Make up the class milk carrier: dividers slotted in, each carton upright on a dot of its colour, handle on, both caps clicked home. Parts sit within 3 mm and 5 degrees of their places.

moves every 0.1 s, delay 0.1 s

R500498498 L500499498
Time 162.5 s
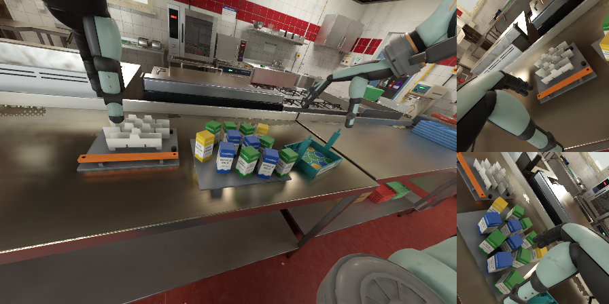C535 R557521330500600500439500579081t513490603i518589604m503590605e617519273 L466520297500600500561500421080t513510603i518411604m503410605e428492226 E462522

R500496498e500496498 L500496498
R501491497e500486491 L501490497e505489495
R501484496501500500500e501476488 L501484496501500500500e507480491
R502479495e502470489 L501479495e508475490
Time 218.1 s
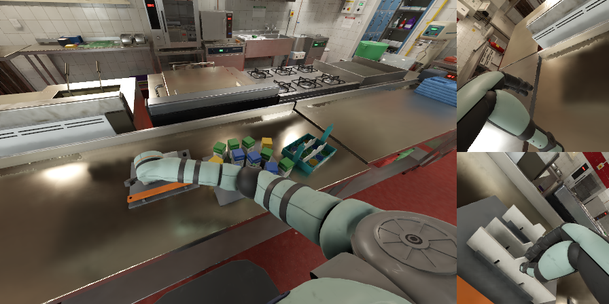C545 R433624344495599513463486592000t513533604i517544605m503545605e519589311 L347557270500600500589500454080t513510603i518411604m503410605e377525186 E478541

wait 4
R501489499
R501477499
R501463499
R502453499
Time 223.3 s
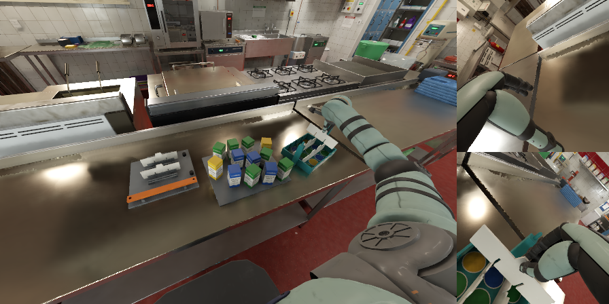C545 R617606399505599513580489559000t513533604i517544605m504544605e606573305 L347557270500600500589500454080t513510603i518411604m503410605e376525186 E478541

hold
hold
R499498498
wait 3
R499499499500498499500
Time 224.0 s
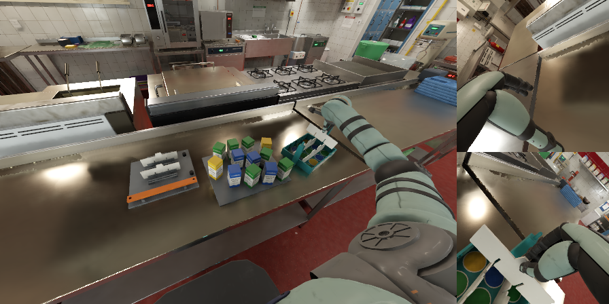C545 R617606399505599513580489559000t513533604i517544605m504544605e606573305 L347557270500600500589500454080t513510603i518411604m503410605e376525186 E478541

R499500499500497498500
R500502498499496498500
R500504498499495498500
R499506499500496498500
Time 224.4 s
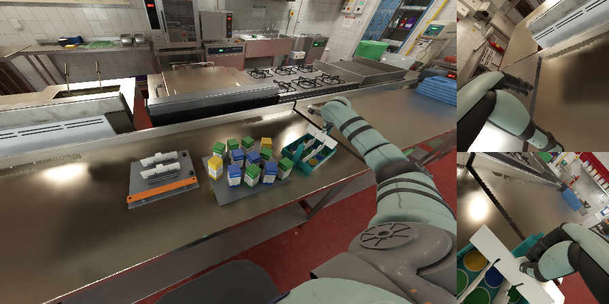C545 R617607399506599513577487562000t513533604i517544605m504544605e607573304 L347557270500600500589500454080t513510603i518411604m503410605e376525186 E478541

R499507499
R500504499
hold
hold
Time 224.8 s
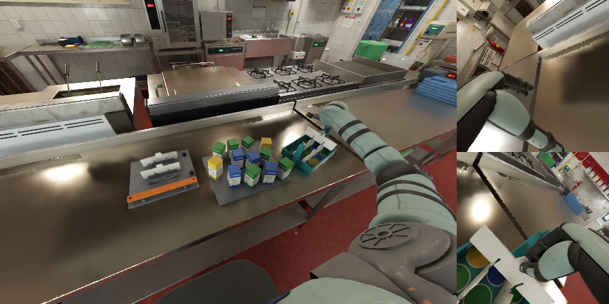C545 R616610399508599513575486565000t513533604i517544605m504544605e607574304 L347557270500600500589500454080t513510603i518411604m503410605e376525186 E478541

R501503498
R501508498
R501508498
R500505499
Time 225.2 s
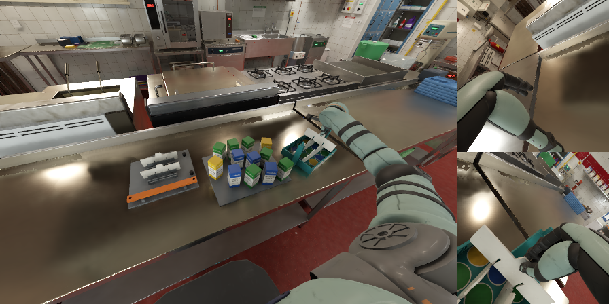C545 R617613399508599513575486565000t513533604i517544605m504544605e607575304 L347557270500600500589500454080t513510603i518411604m503410605e376525186 E478541

R500504499
R500503499
R501502498
R501501497
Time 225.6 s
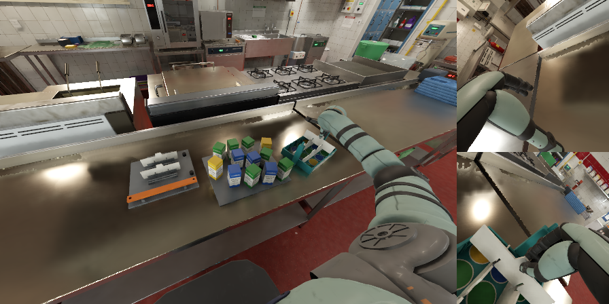C545 R617615399508599513575486565000t513533604i517544605m504544605e607576303 L347557270500600500589500454080t513510603i518411604m503410605e376525186 E478541

R501502497
R501503498
R500505499
R499506500499501500500
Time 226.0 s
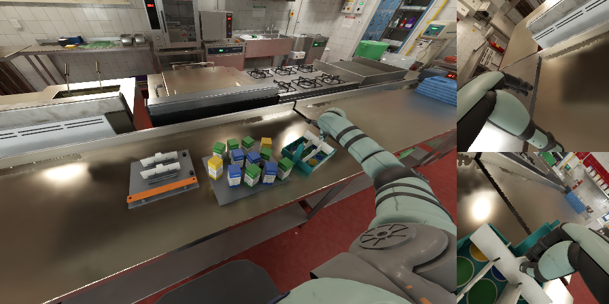C545 R617617398508599513575486565000t514533604i517544605m504544605e607577303 L347557270500600500589500454080t513510603i518411604m503410605e376525186 E478541

R499508501497501498500
R498510502497500497500
R498510501497499498500
R499508500497500498500
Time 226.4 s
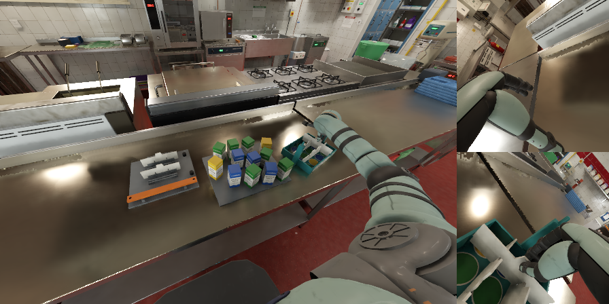C545 R617621399510599510575486565000t514533604i517544605m504544605e604578305 L347557270500600500589500454080t513510603i518411604m503410605e376525186 E478541

R500504500
R500501499
R500500499
hold
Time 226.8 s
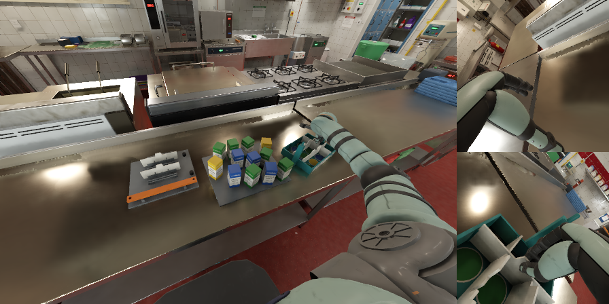C545 R616624399512599507575487565000t514533604i517544605m504544605e602579306 L347557270500600500589500454080t513510603i518411604m503410605e376525186 E478541

hold
Rt501509497i500494498m500497499
Rt500503499i500498499m500499499
Rt500499500i500501500m500501500
Rt500499500m500501500
Rt500498500i500502500m500502500
Rt500498500i500502500m500503500
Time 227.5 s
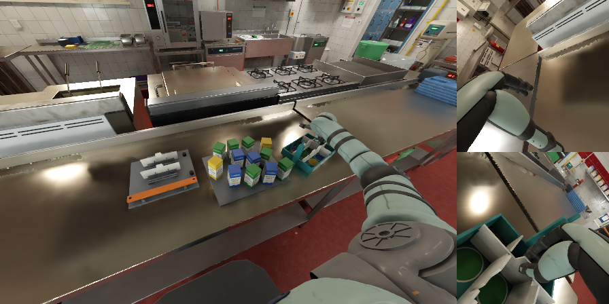C545 R616624399512599507575487565001t513532604i517546605m504545605e602579306 L347557270500600500589500454080t513510603i518411604m503410605e376525186 E478541

Rt500494500i500506500m500507500
Ri500506500m500507500
hold
hold
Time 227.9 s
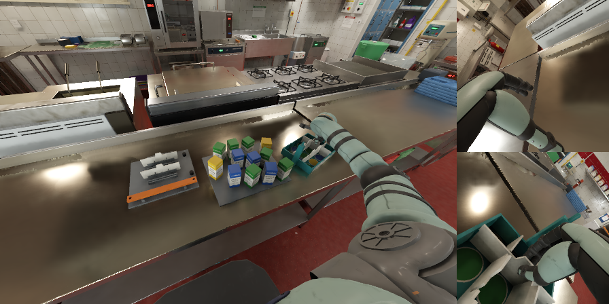C545 R616625399512599507575487565011t513527604i517551605m504551605e602579306 L347557270500600500589500454080t513510603i518411604m503410605e376525186 E478541

Rt499499500i500501500
hold
R500496499
R500489499
R499480498
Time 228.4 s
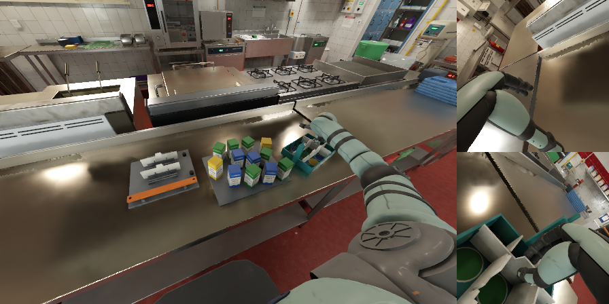C545 R616624399512599507575487565015t513525604i517553605m504553605e602579306 L347557270500600500589500454080t513510603i518411604m503410605e376525186 E478541

R493469497500498500500
R485461496500496500500
R472467493500494500500e507490498
R459479490500491501500
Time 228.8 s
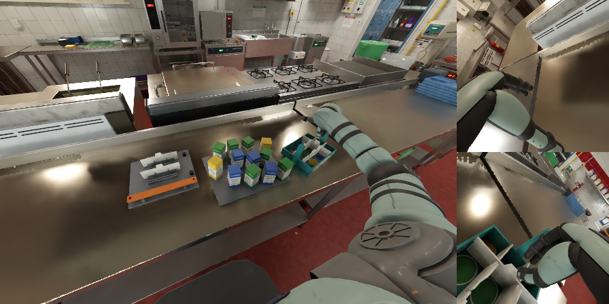C545 R613612399512599507573486567015t513525604i517553605m504553605e604576306 L347557270500600500589500454080t513510603i518411604m503410605e376525186 E478541

R453490489500490501500
R451497489500489500500
R450499489500489501500
R450499489499489501500
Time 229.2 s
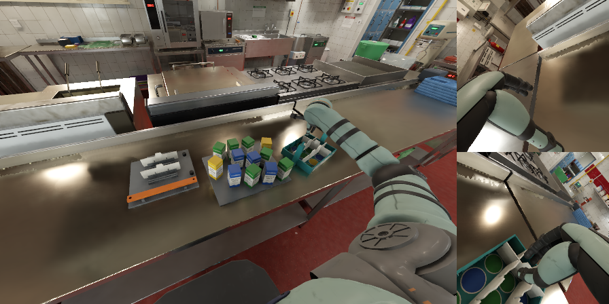C545 R593606394511599510562486577015t512525604i517553605m504553605e606576304 L347557270500600500589500454080t513510603i518411604m503410605e376525186 E478541

R450499489499489501500
R451499489500489501500
R450500489500489501500
R451499489500489501500
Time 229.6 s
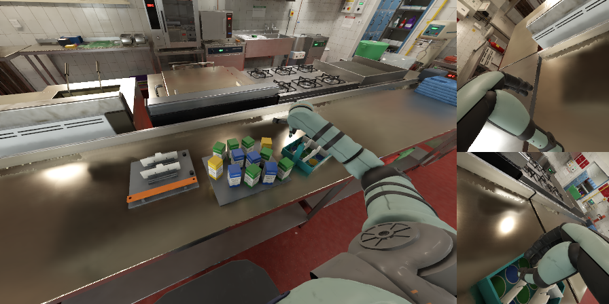C545 R571606389508599511548487587015t512525604i517553605m504553605e602580306 L347557270500600500589500454080t513510603i518411604m503410605e376525186 E478541

R451499488500489501500e485506509
R451498489500489501500
R451499489500489500500
R451499489500489500500
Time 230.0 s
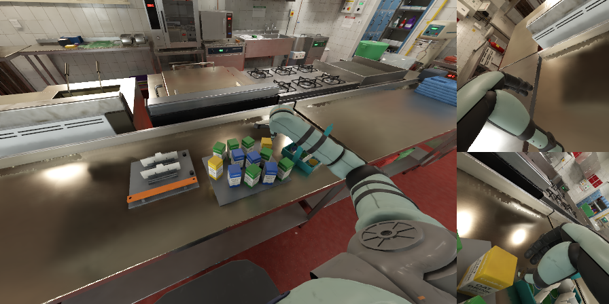C545 R549607385506599512533487593015t512525604i517553605m504553605e594584310 L347557270500600500589500454080t513510603i518411604m503410605e377525186 E478541

R451498489500488501500
R452499489500488501500
R452499489500489501500
R452498489500489501500
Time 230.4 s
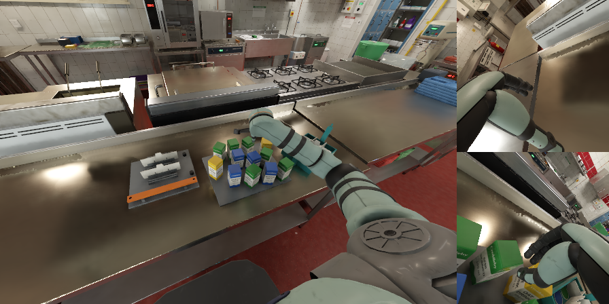C545 R527607380504599513516486598015t512525604i517553605m504553605e584588315 L347557270500600500589500454080t513510603i518411604m503410605e377525186 E478541

R452498489500489501500
R452499489500489501500e471500509
R452499489500489501500e471498509
R452498489500489501500
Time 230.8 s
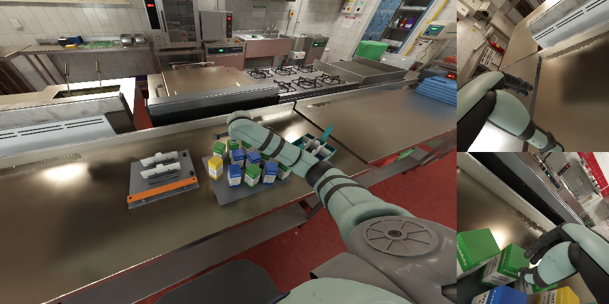C545 R504607375501599513499487599015t512525604i517553605m504553605e570590319 L347557270500600500589500454080t513510603i518411604m503410605e377525186 E478541

R452499489500489501500
R452499489500489501500
R452498489500489501500
R453498489500489501500
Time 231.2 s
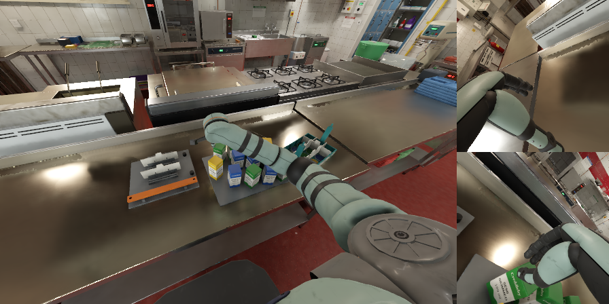C545 R482607370498599513483487598015t512525604i517553605m504553605e556589321 L347557270500600500589500454080t513510603i518411604m503410605e377525186 E478541

R455498489500489501500
R458498490500490501500e472490502
R467498492501492501500
R478498495501495501500
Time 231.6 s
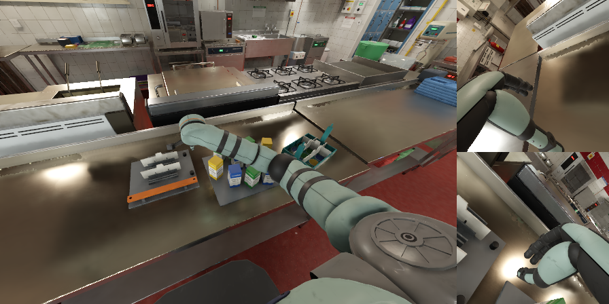C545 R461607365496599513467487593015t512525604i517553605m504553605e542586322 L347557270500600500589500454080t513510603i518411604m503410605e377525186 E478541

R490499497500497501500
hold
hold
hold
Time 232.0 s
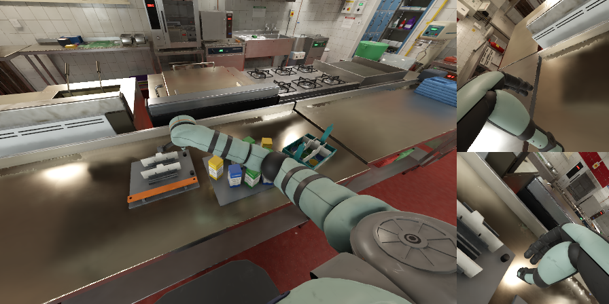C545 R455607364495599513462486592015t512525604i517553605m504553605e538585322 L347557270500600500589500454080t513510603i518411604m503410605e377525186 E478541

R502498500
hold
R502498500
R503499500
hold
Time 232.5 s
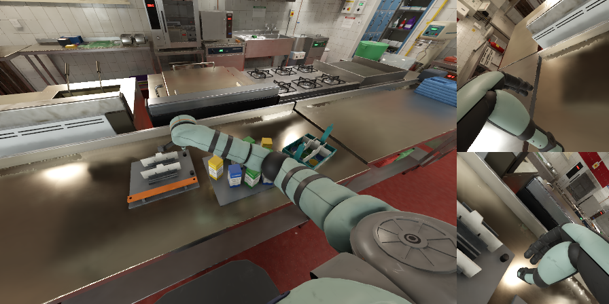C545 R455607364495599513462486592015t512525604i517553605m504553605e538585322 L347557270500600500589500454080t513510603i518411604m503410605e377525186 E478541

hold
hold
B500505500
B500517500
B500531500
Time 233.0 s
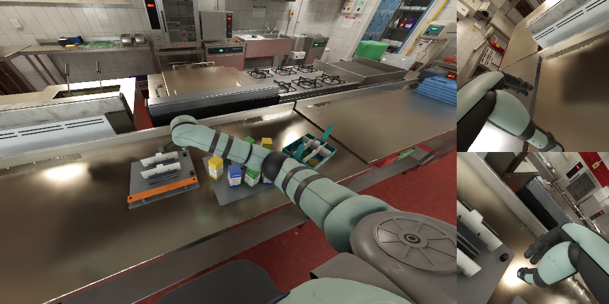C545 R455607364494599513462486592015t512525604i517553605m504553605e537585321 L347557270500600500589500454080t513510603i518411604m503410605e376525185 E478541

B499543500
B499549500
B499546500
B500536500
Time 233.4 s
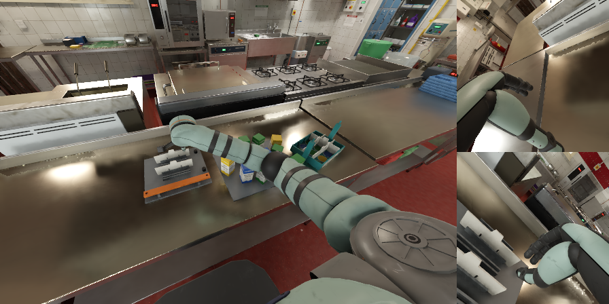C545 R455607364495599513462486592015t512525604i517553605m504553605e537585321 L346557270500600500589500454080t513510603i518411604m503410605e376525185 E478541

B500522500
hold
hold
hold
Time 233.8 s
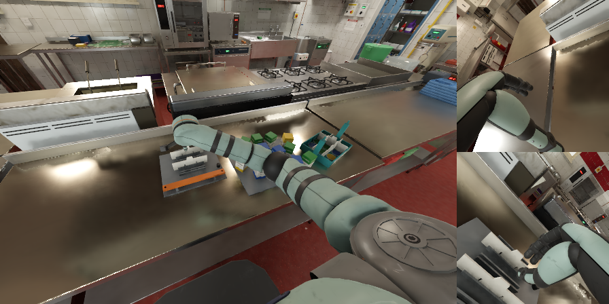C545 R457607365495599513462486592015t512525604i517553605m504553605e542585323 L349558271500600500589500454080t513510603i518411604m503410605e380525187 E478541

hold
hold
hold
hold
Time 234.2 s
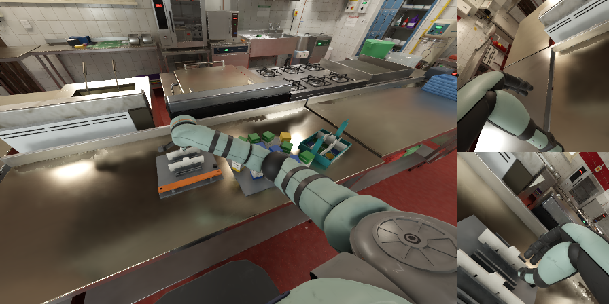C545 R455607364494599513462486592015t512525604i517553605m504553605e537585321 L346557270500600500589500454080t513510603i518411604m503410605e376525185 E478541

hold
hold
R502504499
R498509498 L500499498
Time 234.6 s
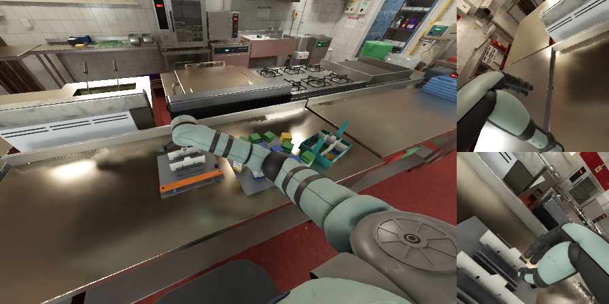C545 R455607364495599513462486592015t512525604i517553605m504553605e538585322 L347557270500600500589500454080t513510603i518411604m503410605e377525186 E478541

R496515499
R497520499500499500500
R499518499
R500512500
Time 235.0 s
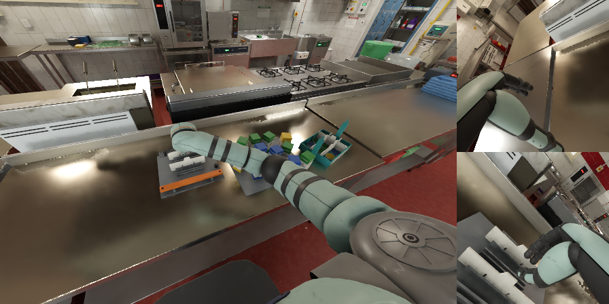C545 R454614364495599513462486591015t512525604i517553605m504553605e538587320 L347557270500600500589500454080t513510603i518411604m503410605e377525186 E478541

R501505500 L503497500
hold
hold
R501498499
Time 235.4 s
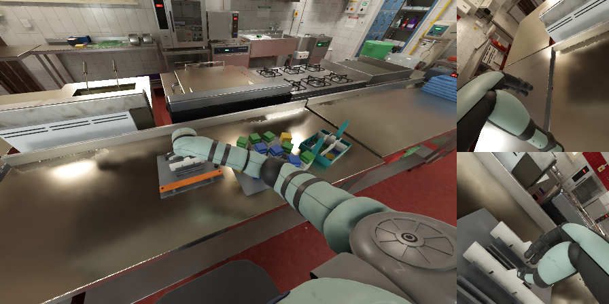C545 R453618364495599513461486591015t512525604i517553605m504553605e537588319 L347557270500600500589500454080t513510603i518411604m503410605e377525185 E478541

hold
hold
R505499499
R509501498
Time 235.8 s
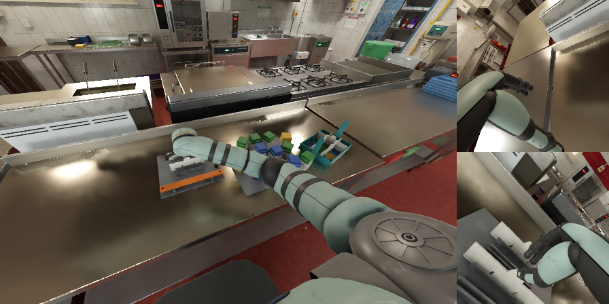C545 R454618364495599513461486591015t512525604i517553605m504553605e537588320 L347557270500600500589500454080t513510603i518411604m503410605e377525186 E478541

R507506498
R503510499
R501511499
R501509499
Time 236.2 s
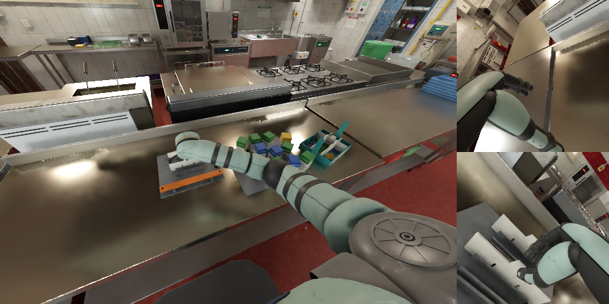C545 R456622364495599513462486591015t512525604i517553605m504553605e539590319 L347557270500600500589500454080t513510603i518411604m503410605e377525186 E478541

R501504499
hold
R502499500
hold
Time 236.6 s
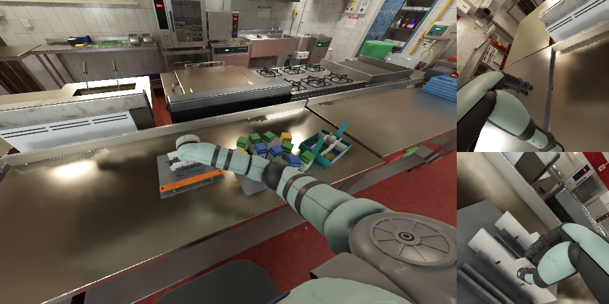C545 R456624364495599513461486591015t512525604i517553605m504553605e540591318 L347557270500600500589500454080t513510603i518411604m503410605e377525186 E478541

Rt500502500i500498500m500497500
Rt500505500i500496500m500495500
Rm500495500
Rt500504500i500496500m500495500
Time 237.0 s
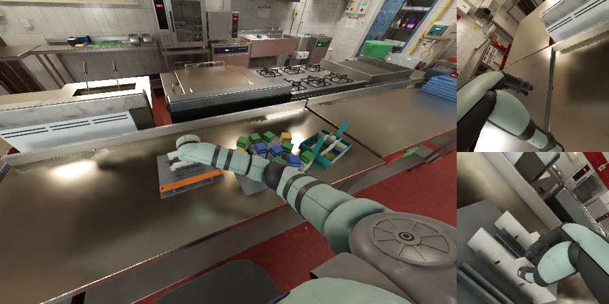C545 R456624364495599513461486591010t513528604i517551605m504550605e540591318 L347557270500600500589500454080t513510603i518411604m503410605e377525186 E478541

Rt500504500i500496500m500495500
Rt500504500i500496500m500495500
Rt500504500i500495500m500495500
Rt500499500i500495500m500499499
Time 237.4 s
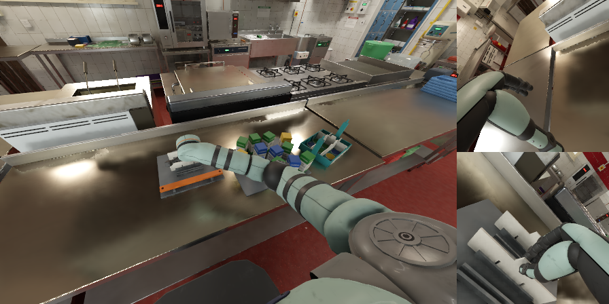C545 R456624364495599513461486591001t513532605i517546605m504545606e540591318 L347557270500600500589500454080t513510603i518411604m503410605e377525186 E478541

Rt500503499i500499500m500498499
Rt501509497i500497498m500497498
Rt502515495i500494497m500495498
Ri499493497
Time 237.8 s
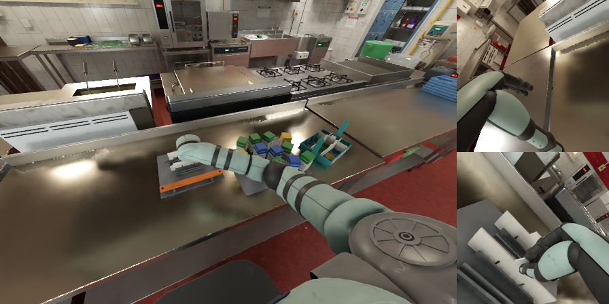C545 R456624364495599513461486591000t513533604i518544605m504544606e540591318 L347557270500600500589500454080t513510603i518411604m503410605e377525186 E478541

Rm500494497
Rt501513495i499492496
hold
hold
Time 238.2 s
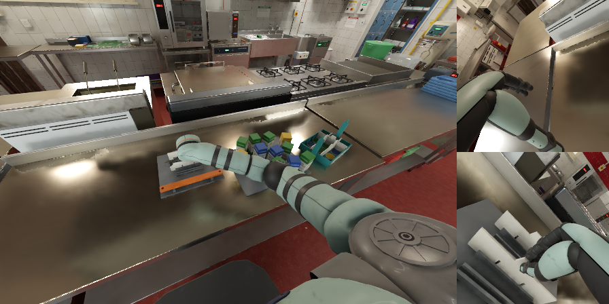C545 R456624364495599513461486591000t513533604i517544605m503544606e540591318 L347557270500600500589500454080t513510603i518411604m503410605e377525186 E478541

Rt503513495
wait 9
R501489499
R501477499
R501463499e498486508
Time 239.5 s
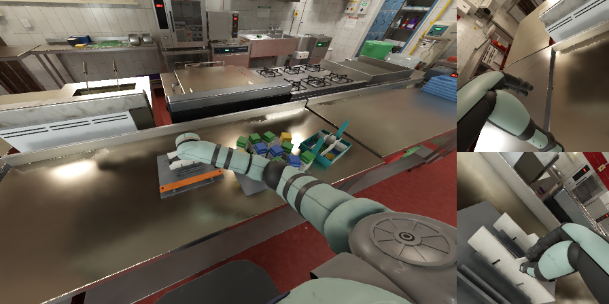C545 R456621364495599513461486591000t513534604i517544605m503544606e540591319 L347557270500600500589500454080t513510603i518411604m503410605e377525186 E478541

R501452499e496481510
R502447500e493479510
R504446500500501500500e493478509
R512448501500502500500
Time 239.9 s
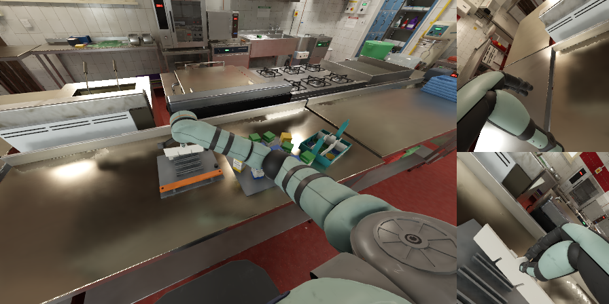C545 R456600364494599513462486591000t514534604i517545605m503543605e538584322 L347557270500600500589500454080t513510603i518411604m503410605e377525186 E478541

R522454503500504500500
R537470507500508501500
R548485510500511501500
R553494510500511500500
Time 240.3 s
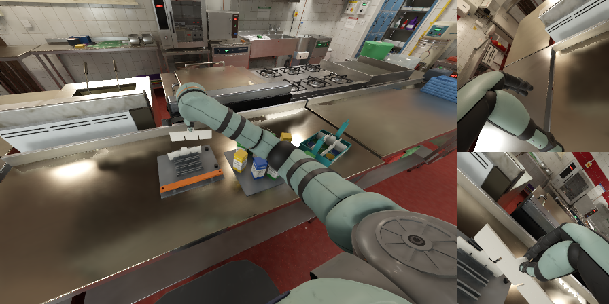C545 R468584366494599513470486594000t514534604i517545605m503543605e542578326 L347557270500600500589500454080t513510603i518411604m503410605e377525186 E478541

R554498510500511500500
R554500510500512500500
R554500510500512500500e536502497
R554500510500512500500
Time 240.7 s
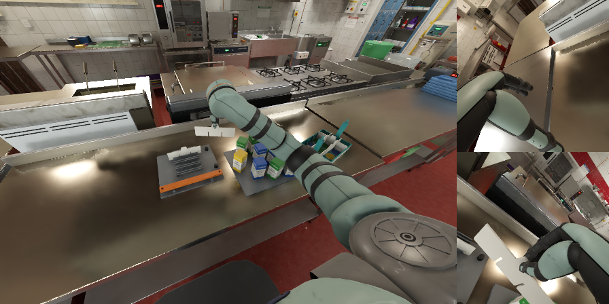C545 R491583371496599514487485598000t514534604i517545605m503543605e556581325 L347557270500600500589500454080t513510603i518411604m503410605e377525185 E478541

R554499510500512501500
R554499511500511500500
R554499511500511500500
R554499510500512500500
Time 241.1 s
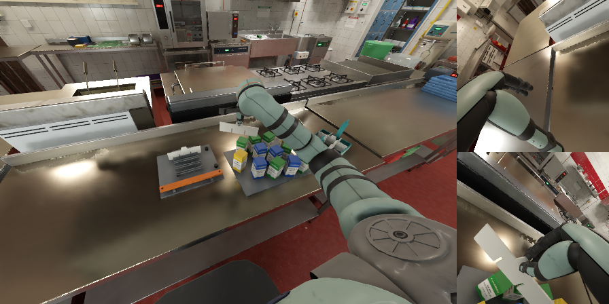C545 R514583377498599515504485599000t514534604i517545605m503543605e573581323 L346557270500600500589500454080t513510603i518411604m503410605e377525185 E478541

R554499510500512500500
R553499510500511500500
R552499509500511501500
R553499509500512501500
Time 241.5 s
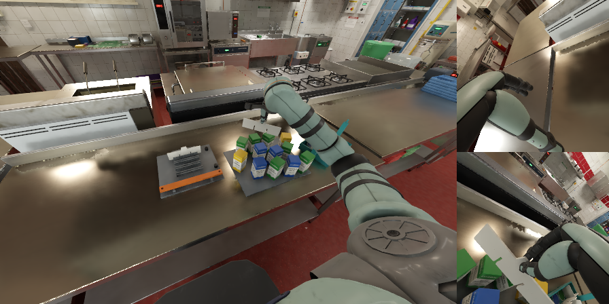C545 R538583382499599515521485597000t514534604i517545605m503543605e587580317 L346557270500600500589500454080t513510603i518411604m503410605e377525186 E478541

R553499510500512500500
R552499510500511500500
R552498510500511500500
R552498510500511500500
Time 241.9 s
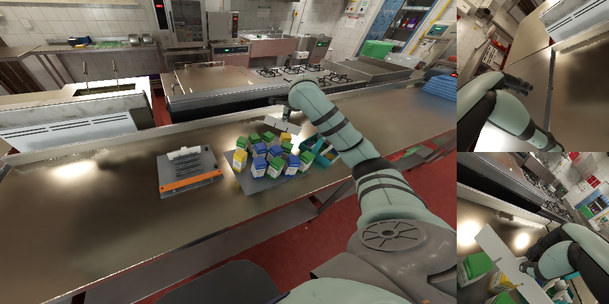C545 R561584387500599515538486591000t514534604i517545605m503543605e598577311 L346557270500600500589500454080t513510603i518411604m503410605e377525186 E478541

R553499509500511500500
R553499509501512500500
R552498510501512500500
R552498510500511500500
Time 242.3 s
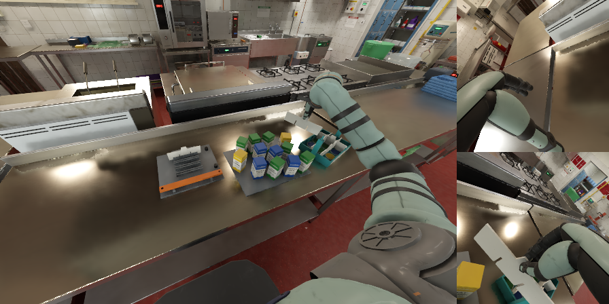C545 R585584392502599515554487583000t514534604i517545605m503543605e604574307 L346557270500600500589500454080t513510603i518411604m503410605e376525186 E478541

R552499509500511500500
R552499509500511500500
R552498510501512500500
R551500510501512500500
